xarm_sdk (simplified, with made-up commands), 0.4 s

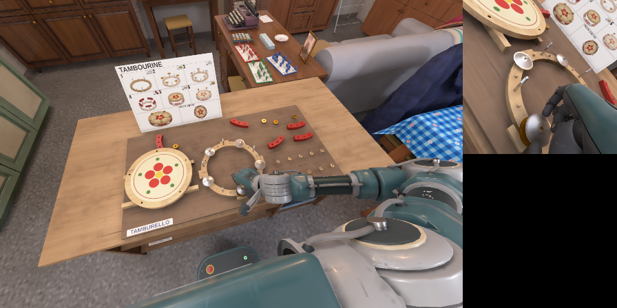R 339 -128 48, 0 0 -100, 91 42 0, 24, tips 16 19 107, 16 74 108, 7 44 67, -9 41 61, -21 40 55. Base. Camera 119 -23 680, 52 -14 -84, -27 -96 0
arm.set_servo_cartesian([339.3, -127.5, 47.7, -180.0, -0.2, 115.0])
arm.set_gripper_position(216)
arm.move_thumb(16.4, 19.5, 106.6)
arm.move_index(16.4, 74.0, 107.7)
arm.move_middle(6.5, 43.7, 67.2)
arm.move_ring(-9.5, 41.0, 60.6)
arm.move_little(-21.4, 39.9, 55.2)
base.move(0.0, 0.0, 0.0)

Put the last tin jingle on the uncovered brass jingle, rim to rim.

arm.set_servo_cartesian([340.0, -127.3, 44.9, -180.0, -0.2, 115.0])
arm.set_gripper_position(85)
arm.move_thumb(16.4, 23.3, 105.5)
arm.move_index(17.4, 70.3, 106.7)
arm.move_middle(6.5, 43.7, 67.1)
arm.move_ring(-9.5, 41.1, 60.4)
arm.move_little(-21.2, 39.9, 55.1)
base.move(-0.1, 0.1, 0.0)
